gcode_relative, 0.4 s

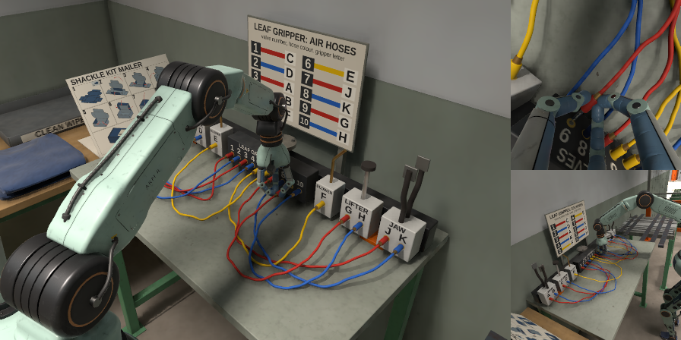R 597 150 57, -1 -16 -99, -19 97 -15, 7, tips 0 -16 146, 7 7 143, -5 6 142. Base. Camera -113 -495 752, 58 60 -54, 72 -70 0

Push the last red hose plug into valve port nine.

G91 G1 X9.2 Y0.7 Z0.3 A0.0 B0.9 C0.6 S0.0
